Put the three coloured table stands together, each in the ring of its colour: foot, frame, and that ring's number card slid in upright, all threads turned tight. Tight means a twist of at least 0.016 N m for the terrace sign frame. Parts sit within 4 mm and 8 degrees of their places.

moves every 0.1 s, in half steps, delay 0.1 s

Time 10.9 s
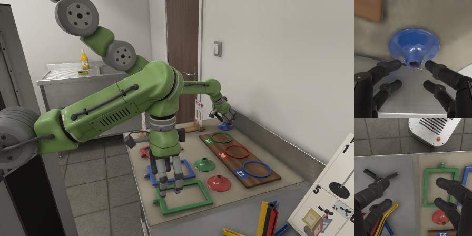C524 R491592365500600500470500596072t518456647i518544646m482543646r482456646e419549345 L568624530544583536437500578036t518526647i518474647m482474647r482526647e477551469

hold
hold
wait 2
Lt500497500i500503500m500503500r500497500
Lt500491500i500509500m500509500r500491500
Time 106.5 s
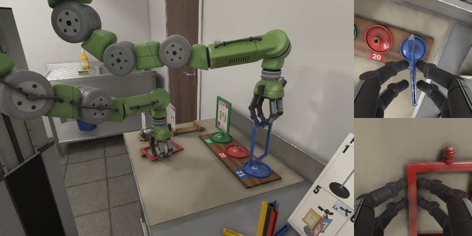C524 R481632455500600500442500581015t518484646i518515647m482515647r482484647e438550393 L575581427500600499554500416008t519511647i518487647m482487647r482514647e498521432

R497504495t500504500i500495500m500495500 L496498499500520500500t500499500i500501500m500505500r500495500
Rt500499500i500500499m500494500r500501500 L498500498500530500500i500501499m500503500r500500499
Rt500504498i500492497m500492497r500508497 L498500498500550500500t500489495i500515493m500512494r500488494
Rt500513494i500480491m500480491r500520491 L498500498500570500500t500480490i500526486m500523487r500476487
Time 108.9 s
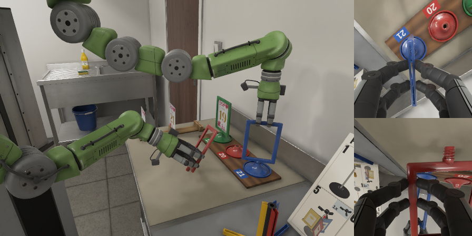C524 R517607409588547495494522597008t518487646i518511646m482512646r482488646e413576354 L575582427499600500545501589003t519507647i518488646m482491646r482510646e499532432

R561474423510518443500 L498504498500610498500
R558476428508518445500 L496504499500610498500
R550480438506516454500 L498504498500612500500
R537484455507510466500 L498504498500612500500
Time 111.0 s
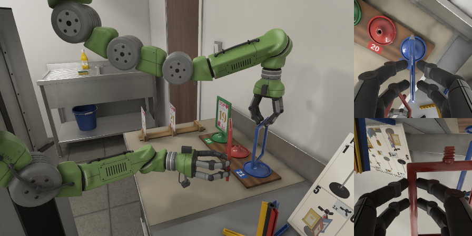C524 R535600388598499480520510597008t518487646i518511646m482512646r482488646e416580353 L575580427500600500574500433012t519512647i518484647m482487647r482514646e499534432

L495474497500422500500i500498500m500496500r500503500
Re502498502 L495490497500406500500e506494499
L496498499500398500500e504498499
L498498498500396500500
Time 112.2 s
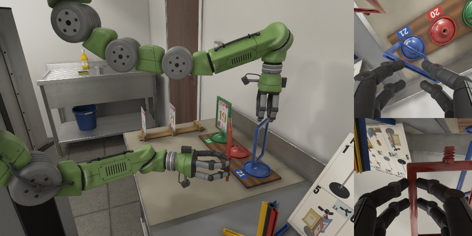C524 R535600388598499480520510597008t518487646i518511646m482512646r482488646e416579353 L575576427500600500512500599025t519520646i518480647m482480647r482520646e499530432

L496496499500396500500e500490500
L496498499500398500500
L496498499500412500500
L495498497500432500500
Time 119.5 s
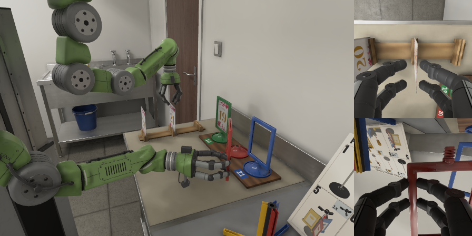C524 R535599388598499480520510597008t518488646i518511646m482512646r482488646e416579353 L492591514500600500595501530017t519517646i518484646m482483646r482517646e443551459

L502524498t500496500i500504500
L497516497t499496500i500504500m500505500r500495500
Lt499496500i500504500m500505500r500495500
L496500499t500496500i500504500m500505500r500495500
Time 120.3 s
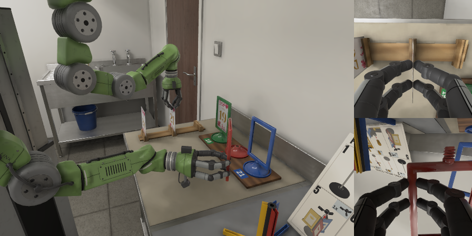C524 R535599388598499480520510597008t518488646i518511646m482512646r482488646e416579353 L493597514500600500595500531000t518507647i518492647m482493647r482507647e443555459

L498494498t500483490i500525485m500526484r500475484
L498488498t500478486i500532478m500533477r500467477
L499468496t500479487i500531480m500531479r500469479
L504450489i500530480
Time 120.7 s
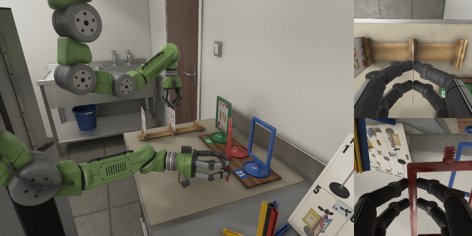C524 R535599388598499480520510597008t518488646i518511646m482512646r482488646e416579353 L493595514499600500595501531000t518505645i518495645m482495645r482505645e443554459

L524448460
L544454429
L558460411
L563464404
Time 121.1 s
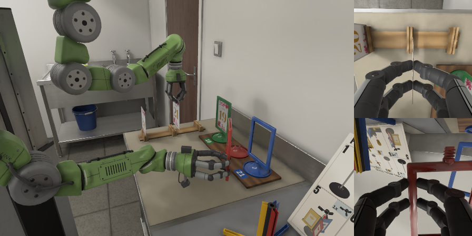C524 R534599388598499480520510597008t518488646i518511646m482512646r482488646e416579353 L498586506500600500595500531000t518505645i518495645m482495645r482505645e444547456

L563466404
L561466406e524478478
L561466406e532482478
L563466406e536480480
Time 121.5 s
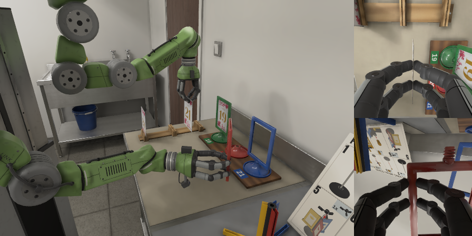C524 R535600388598499480520510597008t518488646i518511646m482512646r482488646e416579353 L512579486499600500595500531000t518505645i518495645m482495645r482505645e448541450

Re500500500 L563464408
L564462410498500498500
L565452414
L566440418495498497500
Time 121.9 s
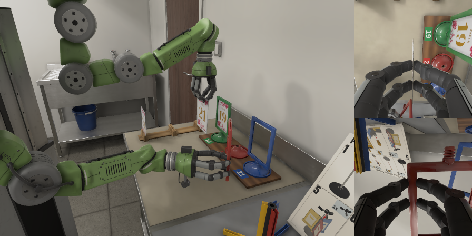C524 R535600388598499480520510597008t518488646i518511646m482512646r482488646e416579353 L528570464499600500595501531000t518505645i518495645m482495645r482505645e457535446

L564438420
L564440420495500497500
L566442420495500497500
L566442420495500497500
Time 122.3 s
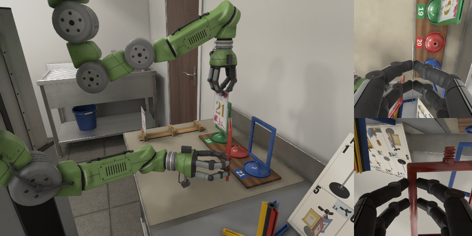C524 R535599388598499480520510597008t518488646i518511646m482512646r482488646e416579353 L542558447500600497595501531000t518505645i518495645m482495645r482505645e468523442

L567442422495498497500
L567444424495498495500
L576450436495500495500
L580462455
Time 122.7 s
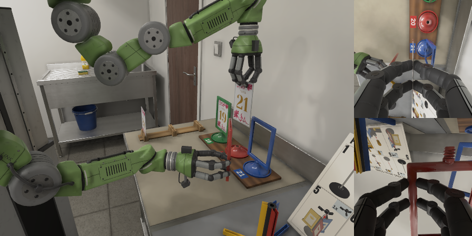C524 R535600388598499480520510597008t518488646i518511646m482512646r482488646e416579353 L558546430501600494595501532000t518505645i518495645m482495645r482505645e482511436

L572478484e570476494
L557494508
L532502513
hold
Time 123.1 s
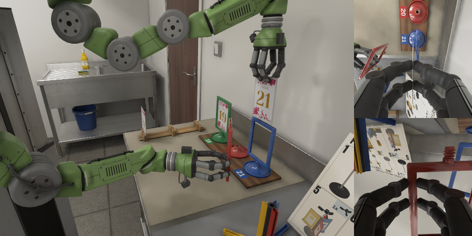C524 R535600388598499480520510597008t518488646i518511646m482512646r482488646e416580353 L572542427501600493595501532000t518505645i518495645m482495645r482505645e496503434

hold
hold
L496498499500498498500
hold
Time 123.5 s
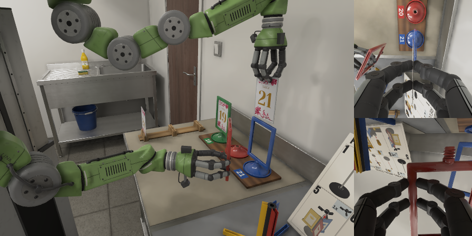C524 R534599388598499480520510597008t518488646i518511646m482512646r482488646e416580353 L573543427502600493595500532000t518505645i518495645m482495645r482505645e497504434

L502502500
L510506498
L509506496502500498500
L503504495
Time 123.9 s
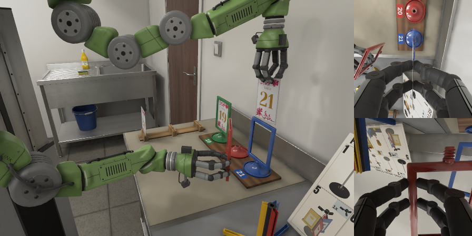C524 R535600388598499480520510597008t518488646i518511646m482512646r482488646e416580353 L574543427502600493594500533000t518505645i518495645m482495645r482505645e498504434

hold
hold
L494498499
hold
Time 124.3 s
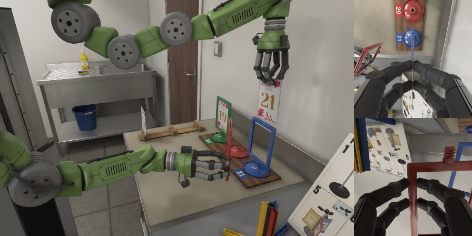C524 R535599388598499480520510597008t518488646i518511646m482512646r482488646e416580353 L575544427503600493594499533000t518505645i518495645m482495645r482505645e499505434

hold
Rt500522488r500529485
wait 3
L493498497
hold
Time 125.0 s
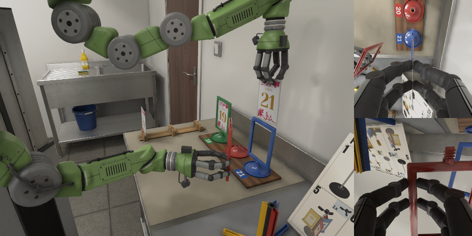C524 R535599388598499480520510597008t518488646i518511646m482512646r482488646e416580353 L575544427503600493594499533000t518505645i518495645m482495645r482505645e499505434

hold
L495498497
L495502497
L495504497
L496504499
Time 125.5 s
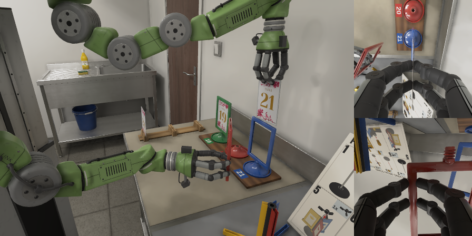C524 R535599388598499480520510597008t518488646i518511646m482512646r482488646e416580353 L575545427503600493594499533000t518505645i518495645m482495645r482505645e498505434

L496504499
hold
hold
hold
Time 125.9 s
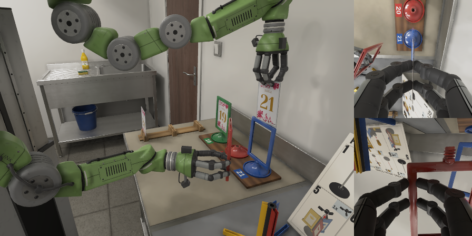C524 R535599388598499480520510597008t518488646i518511646m482512646r482488646e416580353 L575546427503600493594499533000t518505645i518495645m482495645r482505645e498506434

L493500504
L492500510
L492500512
L492500510
L494506501502500502500
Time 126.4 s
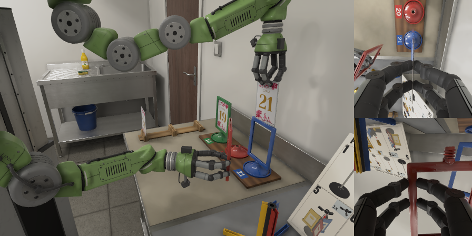C524 R535599388598499480520510597008t518488646i518511646m482512646r482488646e416580353 L574546429503600493594499533000t518505645i518495645m482495645r482505645e498507435

L496512493
L499516486507500503500
L500520484509502502500
L501528487509500502500
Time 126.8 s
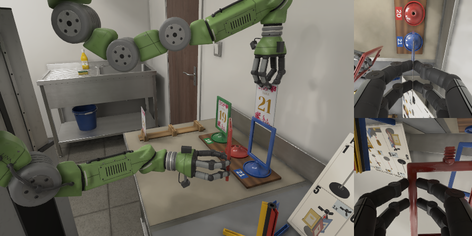C524 R535599388598499480520510597008t518488646i518511646m482512646r482488646e416580353 L574548429502600494594499533000t518505645i518495645m482495645r482505645e498508434

L500536490507500503500
L496548493
L495558497
L496564499
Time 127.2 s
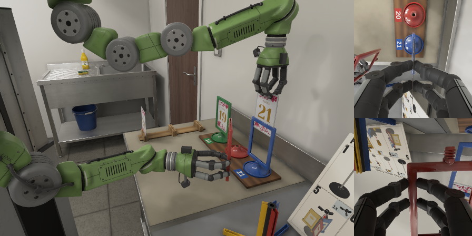C524 R535600388598499480520510597008t518488646i518511646m482512646r482488646e416580353 L575557427500600500595500532000t518505645i518495645m482495645r482505645e499513431

L498564498
L496560499
L496552499
L496538499
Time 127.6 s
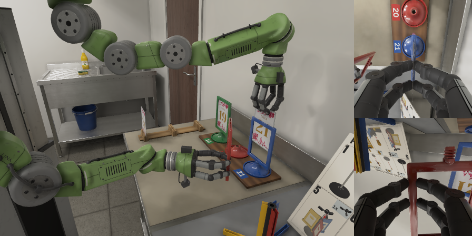C524 R535599388598499480520510597008t518488646i518511646m482512646r482488646e416580353 L575571427500600500595500532000t518505645i518495645m482495645r482505645e498522431

L496524499
L496512499r500470481
hold
hold
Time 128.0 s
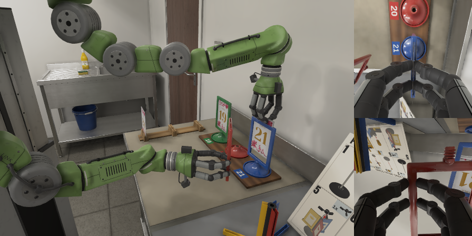C524 R535600388598499480520510597008t518488646i518511646m482512646r482488646e416580353 L575578427500600500595500532000t518505645i518495645m482495645r482505645e498526432

hold
L495496497t500489494i500517491m500517491r500484491
L495494497t500499500i500501500m500501500r500499500
L496492499t500501500i500499500m500499500r500501500
L496488499t500501500i500499500m500499500r500501500
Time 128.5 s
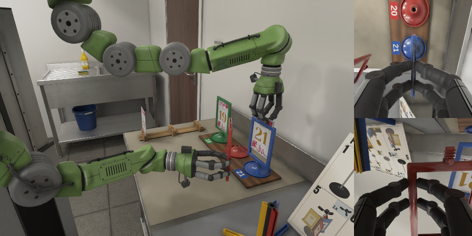C524 R535600388598499480520510597008t518488646i518511646m482512646r482488646e416580353 L575577427500600500595500532000t518506646i518493646m482494646r482507646e498526431

L496470499500498500500t500502499i500499499m500499499r500501499
L491454496500490500500t500502499i500498499m500498499r500502499
L474454485500460500500t500510500i500491500m500490500r500510500
L455464473500428500500t500514501i500486501m500485501r500514501e473498488
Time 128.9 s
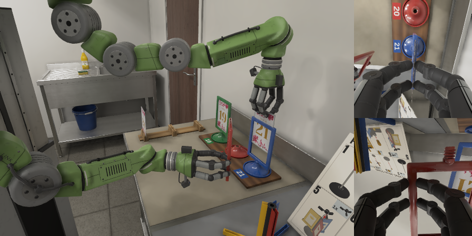C524 R535600388598499480520510597008t518488646i518511646m482512646r482488646e416580353 L574571426500600500592500539003t518510645i518491645m482491645r482509645e498523431

Re502496502 L446474467500412500500e462500486
L443480466500408502500
L444486468498406502500r500503500
L448486469498406502500i500498500
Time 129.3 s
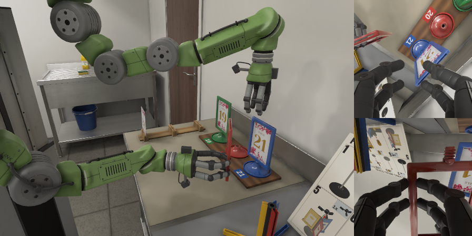C524 R534600388598499480520510597008t518488646i518511646m482512646r482488646e416579353 L564566421501600500558499582028t518522646i518479646m482478647r482521646e489522429

L450488468499408504500e467490489
L452490470499408506500e473500490
L455492471497406507500e476502493
Re502498502 L457494473495406505500e474498495
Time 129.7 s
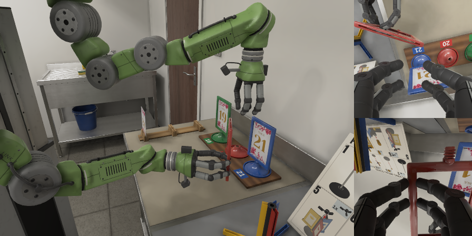C524 R535599388598499480520510597008t518488646i518511646m482512646r482488646e416579353 L553563414499600499484501599030t518523646i518477646m482477647r482523646e480521427

L459496472495406505500e477502497
L461498474495406507500e479508497
L462498476495408507500e479508499
L464500475495410507500e477510499
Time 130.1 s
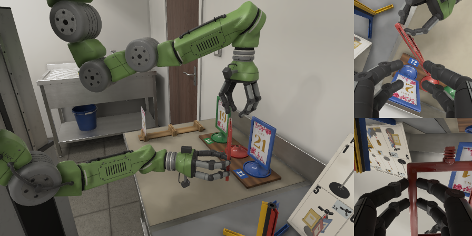C524 R535599388598499480520510597008t518488646i518511646m482512646r482488646e416579353 L545563408498600494424502565030t518523646i518477646m482477647r482523646e474522426

L471500480495426505500e479510499
L478500484497446505500e484508500
L486498491498470502500e492504500
Le498502500
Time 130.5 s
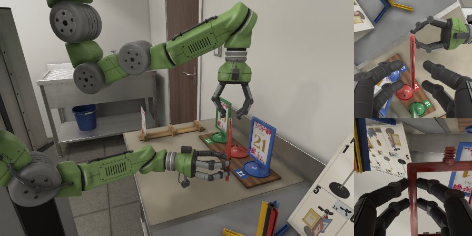C524 R535599388598499480520510597008t518488646i518511646m482512646r482488646e416579353 L539563404498600491402500522030t518523646i518477646m482477647r482523646e469524426

L498498498
hold
hold
hold
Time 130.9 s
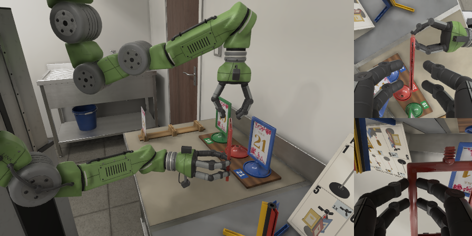C524 R535600388598499480520510597008t518488646i518511646m482512646r482488646e416580353 L539563404498600490402500520030t518523646i518477646m482477647r482523646e469524426

hold
L498498500
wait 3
L498508498498500500500t500496500i500504500m500505500r500496500
L498520498
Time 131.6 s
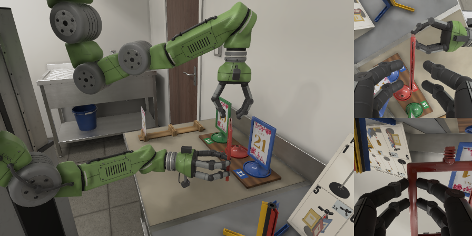C524 R535599388598499480520510597008t518488646i518511646m482512646r482488646e416580353 L539563404498600490402500520030t518523646i518477646m482477647r482523646e469524426

L498530498498502500500t500496500i500504500m500505500r500496500
L497536497t500496500i500504500m500505500r500496500
L497532497t500496500i500504500m500505500r500496500
L497520497t500496500i500504500m500505500r500496500
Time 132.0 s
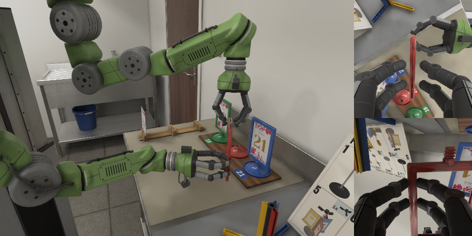C524 R535599388598499480520510597008t518488646i518511646m482512646r482488646e416580353 L540570404497599489402499521019t518517646i518482646m482484647r482518646e469528426

Lt500496500i500504500m500505500r500496500
L496502499t500496500i500504500m500505500r500496500
Lt500496500i500504500m500505500r500496500e504508499
Lt500496500i500504500m500503500r500496500
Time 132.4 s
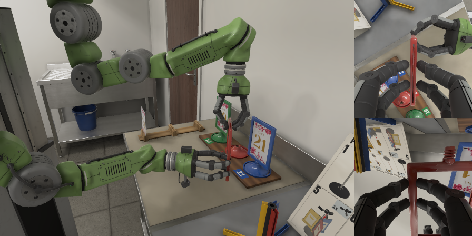C524 R535599388598499480520510597008t518488646i518511646m482512646r482488646e416580353 L539572404497599489402500521009t518512646i518487646m482489647r482513646e468530426

Lt500501500i500504500m500500499r500495500
Lt500497499i500505498m500507497r500495498
Lt500488494i500516492m500520490r500484492
Rt500512495i500483493m500484493r500515494 Lt500480490i500526485m500530484r500474485
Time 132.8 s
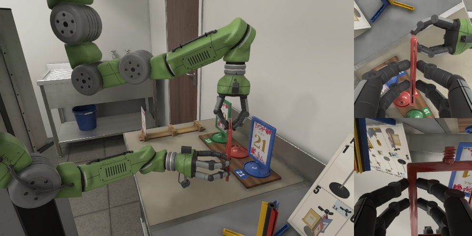C524 R535600388598499480520510597008t518488646i518511646m482512646r482488646e416580352 L540572404497599489402500521007t518511647i518489647m482489647r482511647e469531426

R496498499t500499500i500499500m500499500r500501500 Lt500478488i500529483m500532481r500470482
R494498499i500501500m500501500r500499500 L498498498
R490500500t500499500i500501500m500501500r500499500 L500498498t500480489
R482500502t500499499i500502499m500501499r500499499 L508496500500496500500
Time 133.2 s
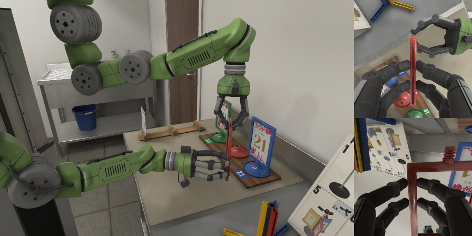C524 R534599388598499480520510597012t518485646i518513647m482514647r482486647e416580352 L540572404497599489402500521003t518509646i518490645m482491646r482510646e469531426

R468500505t500498499i500502499m500502499r500498499 L524496507502490500500
R457500510500498500500t500491500i500510500m500510500r500491500 L525496529502474500500
R454500512500496502500t500492501 L512498561504454501500
R456502516502492508500t500494501r500493500 L500496584506440501500
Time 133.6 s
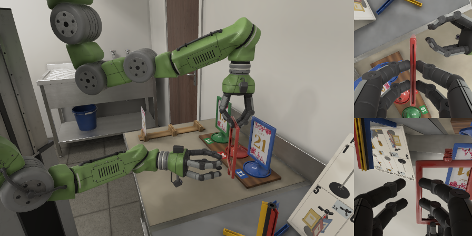C524 R527600390598499481519510598024t518479646i518519646m482519646r482481646e412581350 L544572408498599490400499507003t518509646i518490645m482491646r482510646e472530427

R464504522503484514500 L494496594507434503500
R475504524502480518500 L494496594507434503500
R484506522502480520500i500501500 L496498591507434503500e494500530
R490506521504480520500 L497498589507434503500
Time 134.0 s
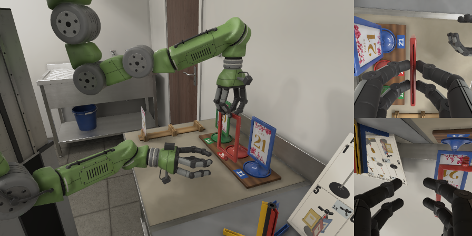C524 R521601395599510493506510599032t518476646i518524647m482524647r482476646e406581345 L544572428500600494408498460003t518509646i518490645m482491646r482510646e469528434

R492506520504478520500e492494490 L499500586507434503500e502500528
R490506519502478520500e492500492 L503500579507432503500e508502525
R490504521502478518500e489496488 L509498568506432501500e513496522
R488506519504478518500e492492492 L514500552504432501500
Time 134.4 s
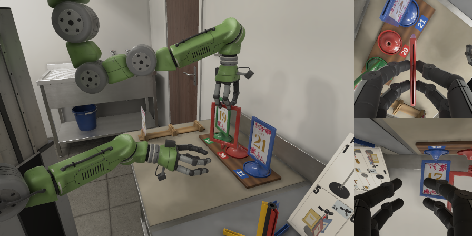C524 R519603400597525508490507599033t518476646i518524647m482524647r482476646e404580342 L545572446500600498440498420003t518509646i518490645m482491646r482510646e470528440

R490504521504480520500 L521500538504432501500
R490506521504480520500e500496500 L528502526502432500500e531496511
R492506518504480518500e500502500 L535504517502432500500e535502509
R493502514503484514500 L538502512502432500500e537500508
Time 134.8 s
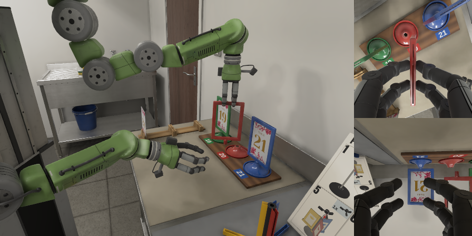C524 R518605405591536521476503597033t518476646i518525647m482524647r482476646e402579341 L550573454499600499480499402003t518509646i518490645m482491646r482510646e475526444

L537502510502432498500e534492507
L535502511502432498500e532494507
L533504511502434498500e535494509
L529504510500442498500e530492508
